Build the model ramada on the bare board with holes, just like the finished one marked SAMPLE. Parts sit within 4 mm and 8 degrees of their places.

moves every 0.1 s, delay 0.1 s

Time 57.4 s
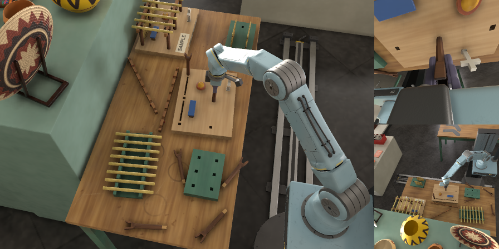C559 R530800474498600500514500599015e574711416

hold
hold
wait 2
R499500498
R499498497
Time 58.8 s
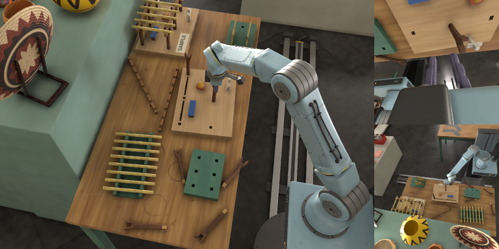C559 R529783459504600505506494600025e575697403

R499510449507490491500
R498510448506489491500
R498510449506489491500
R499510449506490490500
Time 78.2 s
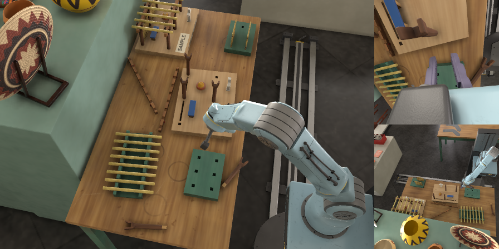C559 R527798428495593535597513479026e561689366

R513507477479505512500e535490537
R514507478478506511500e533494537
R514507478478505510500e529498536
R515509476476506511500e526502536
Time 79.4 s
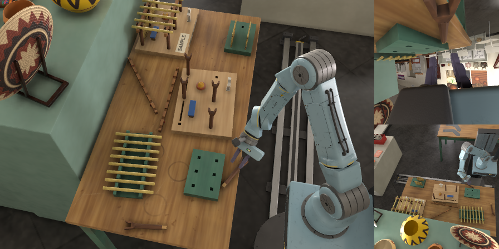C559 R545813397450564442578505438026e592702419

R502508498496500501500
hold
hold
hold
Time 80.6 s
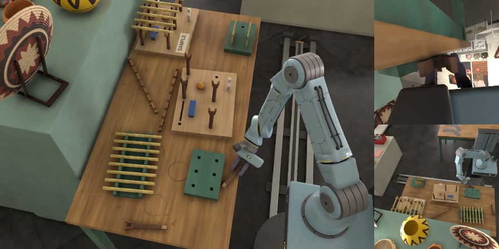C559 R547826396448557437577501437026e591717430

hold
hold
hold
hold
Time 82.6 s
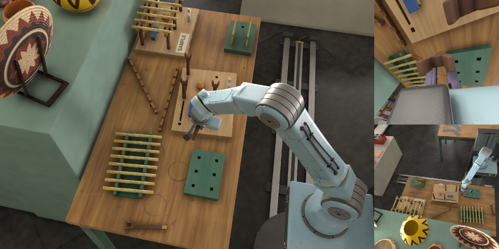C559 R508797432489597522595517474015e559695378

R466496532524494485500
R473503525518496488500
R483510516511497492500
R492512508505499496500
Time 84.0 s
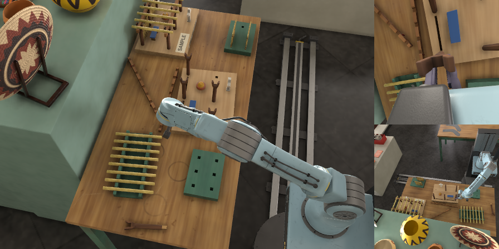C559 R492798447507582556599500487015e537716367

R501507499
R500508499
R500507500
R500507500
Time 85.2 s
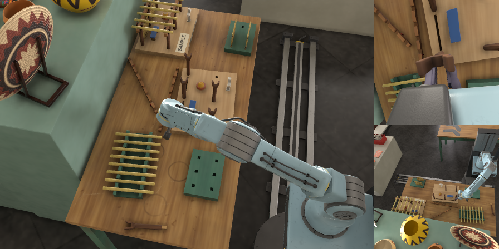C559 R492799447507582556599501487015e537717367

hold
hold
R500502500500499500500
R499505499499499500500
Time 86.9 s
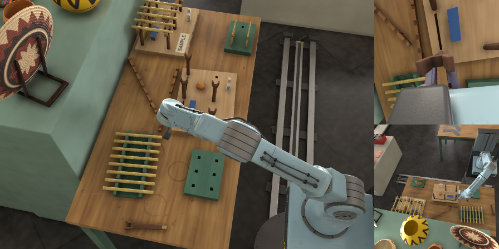C559 R492800447507583556599500487015e537716367

hold
R500503499
R500505499
R500506499
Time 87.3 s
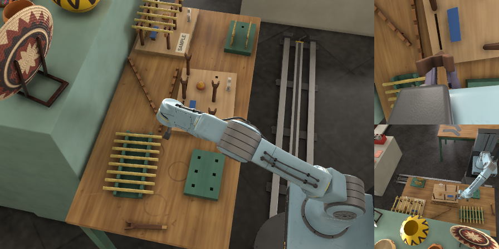C559 R492800446507583556599500487015e537716367

R500506499
R500507499
R500508500
hold
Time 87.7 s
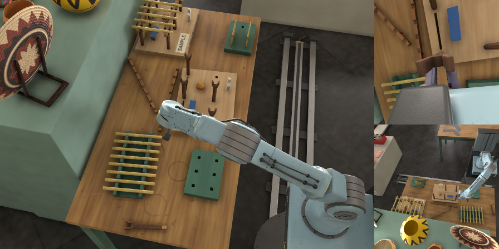C559 R492800446507582557599500488015e537717367

hold
R500504500
R500501500
R500499500
R500497500
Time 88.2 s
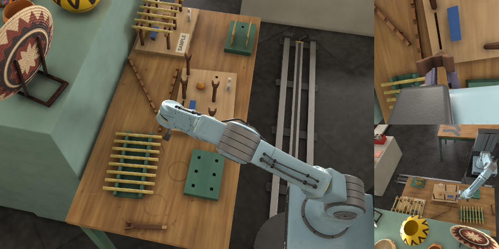C559 R492800446507583556599500488015e537717367

R500496501
hold
R500500500
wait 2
R501502501
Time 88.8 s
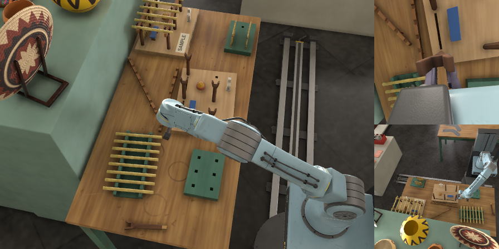C559 R492799446507583556599500487015e537716367

R501505502
R500506502
R500506501
R500507501
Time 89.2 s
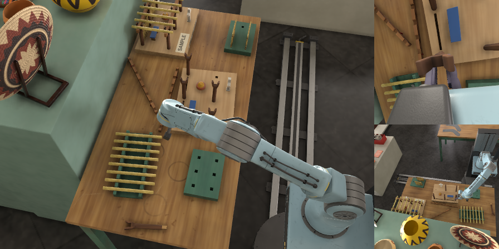C559 R492800447507583556599500487015e537717368

R500508501499500501500
hold
R500508500
hold
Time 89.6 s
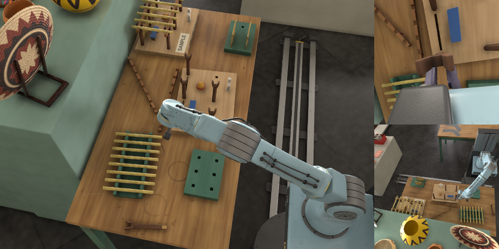C559 R492800447506583556599501488015e537717368

hold
R500505500
R500502500
R500499500
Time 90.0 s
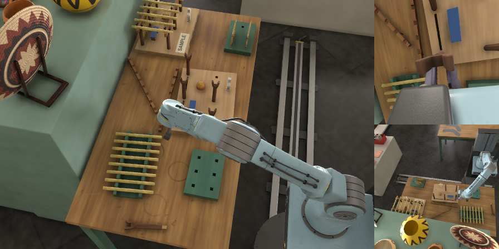C559 R492800447506583556599501488015e537717367

R500497500
hold
R500498500
hold
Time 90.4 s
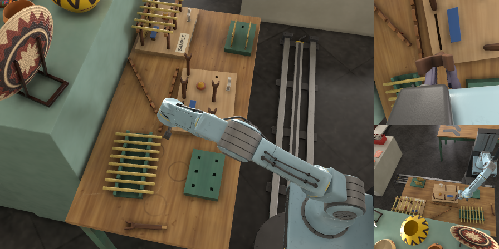C559 R492800447506583555599501488015e538716368

hold
R499501498501499500500
R499503497
R499505497501499499500
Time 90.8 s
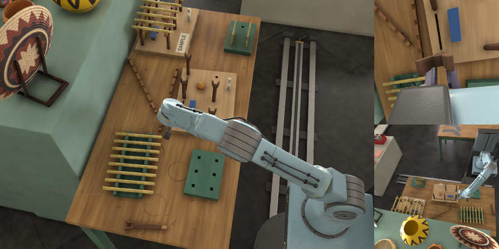C559 R492800446506583556599501488015e537716367

R499505499
R499504500
R500503500
hold
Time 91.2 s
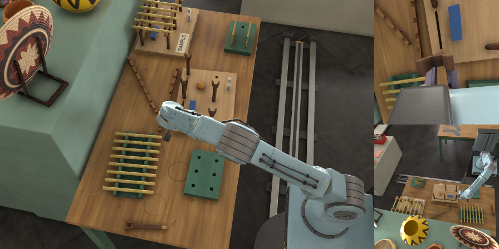C559 R492802446506582556599500489015e536717367

hold
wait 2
R500503500
R500506500
R500507500
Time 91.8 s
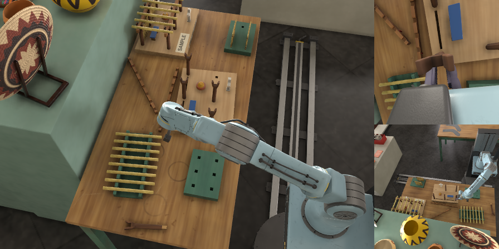C559 R492803446506582556599500489015e536718367

R500506500
R500504500
R500502500
hold
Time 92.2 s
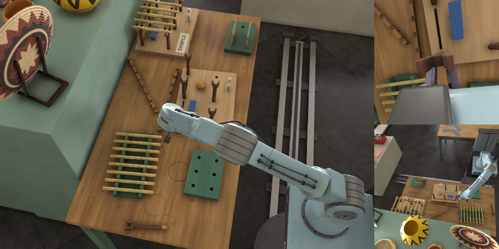C559 R492805446506582557599500489015e535719367

hold
R500501500500500500511
hold
hold
hold
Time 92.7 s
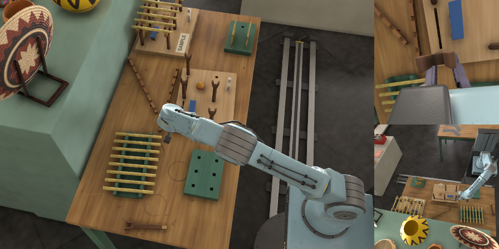C559 R492805446506582557599500489026e535719367

hold
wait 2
R499500500
R498498499
R498490493
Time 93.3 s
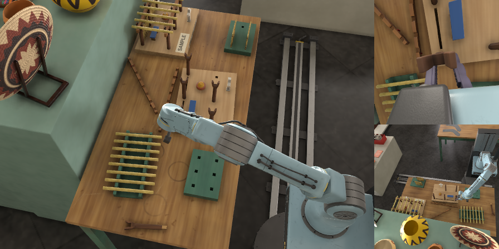C559 R491805446506582557599500489026e535719367

R498480488
R499468489
R499461495
R499461498
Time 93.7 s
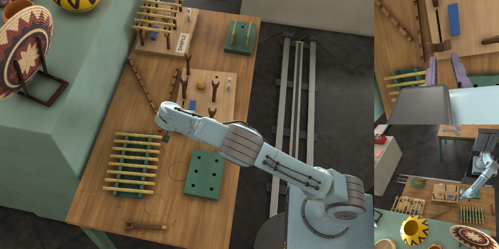C559 R491794442506582557599501489026e538714363

R499466499
R500481500e508490502
hold
hold
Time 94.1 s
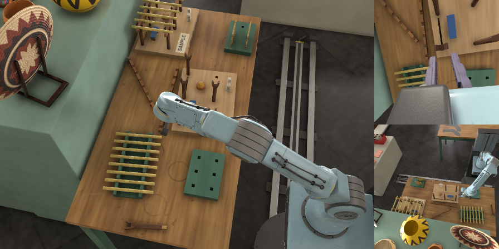C559 R491783441506582556599500489026e542707363

hold
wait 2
B500504500
B500516500
R500499499 B500531500
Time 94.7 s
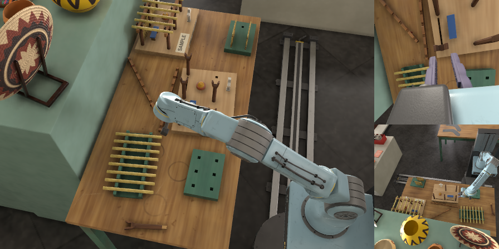C559 R490783441506582556599500489026e542707362

B500540500
B501537500
B501524500
hold
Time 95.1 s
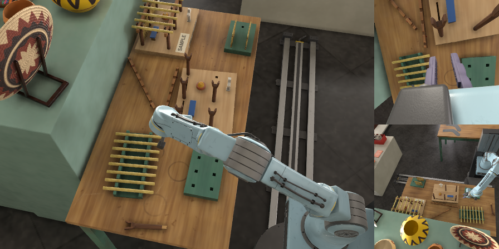C559 R487782426506582557599500489026e540707348

hold
hold
hold
hold
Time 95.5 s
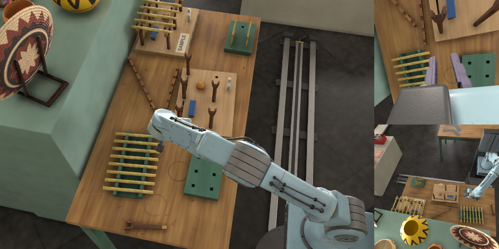C559 R487783425506582557599500489026e539707346

hold
R498494490499503501500
R495490479497507502500
R491497464495515504500
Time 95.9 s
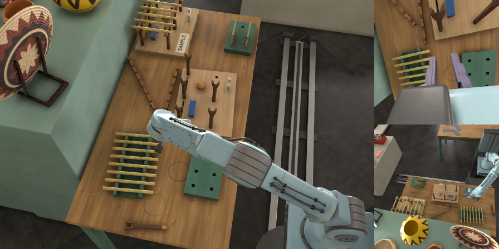C559 R486781422507583555599501486026e539707345

R489510454493522505500
R487517449493526505500
R488520448493527504500
R488521448494527503500
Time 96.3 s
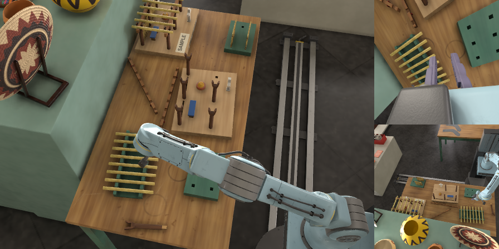C559 R482785401517589543588505454026e536710337

R488521448495528502500
R488521447496528501500
R488521448497528500500
R488521448497529498500
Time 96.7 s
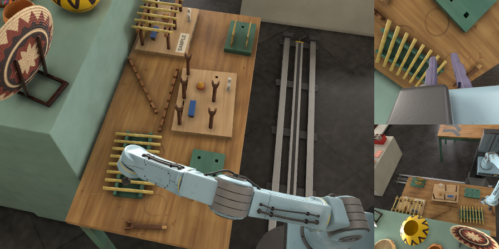C559 R476794379530592526562503421026e530719329

R488522448498528497500
R488524450499528496500
R489527452500527495500
R490531459501525495500
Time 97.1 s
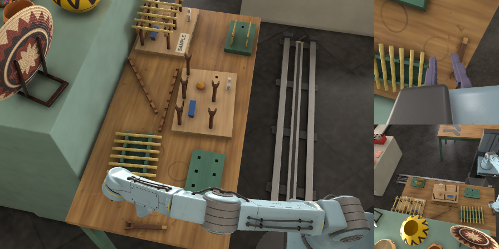C559 R471804356542590509523499403026e524733324

R493532467501522495500
R496529479500516496500
R498524491500508498500
R499514497500503499500
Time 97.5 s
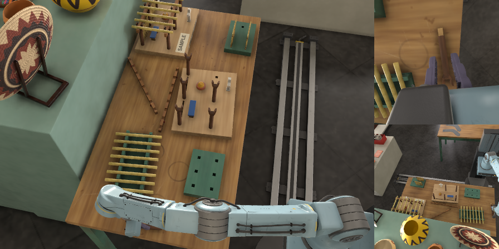C559 R468816343549587497495499400026e519749324

hold
hold
hold
hold
hold
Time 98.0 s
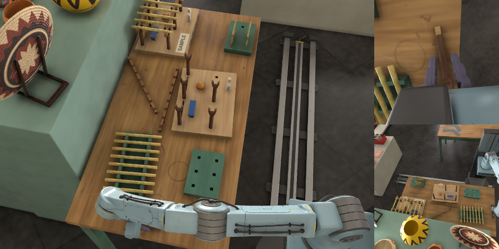C559 R468818343550587496494499400026e519753324

R500510500
R500519500500500501500
R500520499
R500513498
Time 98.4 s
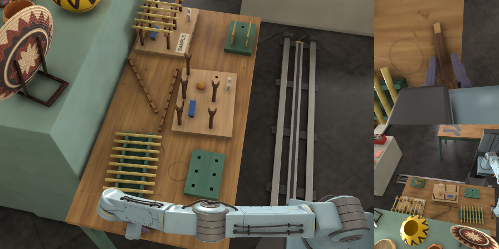C559 R468824343549587496494499400026e518755324

R500507498
hold
R500500500
R500500500499500500474
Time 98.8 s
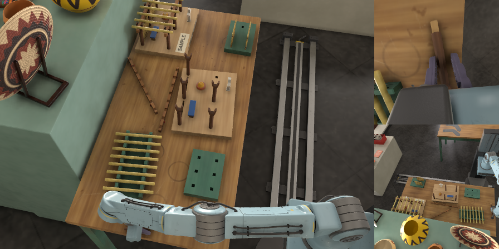C559 R468826342549587496494499400026e518757324

hold
R500500500500500500500
hold
hold
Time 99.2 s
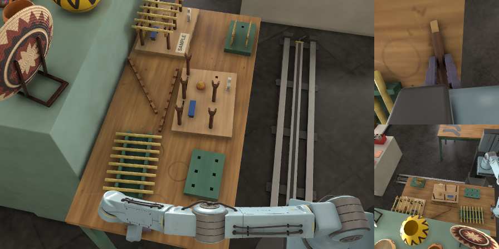C559 R468826342549587496494499400015e518757324

hold
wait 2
R500487500
R500473500
R500461500
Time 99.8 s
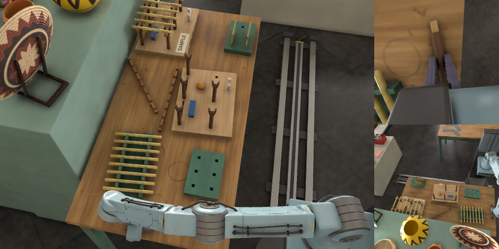C559 R468824342549587496494499400015e518756324

R500456501
R500454500
R500454500
R500454500
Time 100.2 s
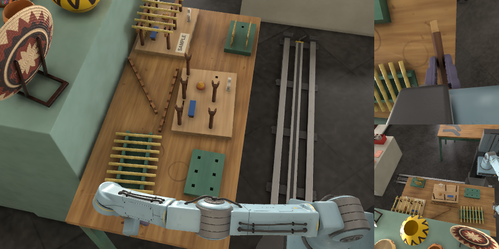C559 R468806342549587496494498400015e520744324

R500454501
R500458500
R500464500
R501479500
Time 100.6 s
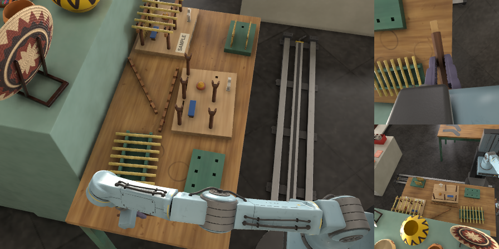C559 R468786343549587496494499400015e523736326

hold
hold
B500499500
B500495500
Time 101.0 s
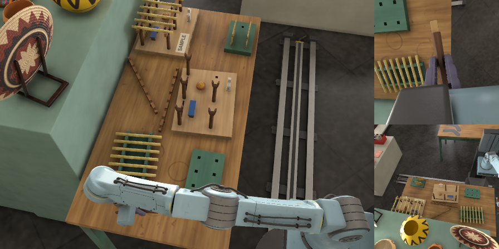C559 R468781343549587496494499400015e523735327

B500487500
B499478500
B499469500
B500461500
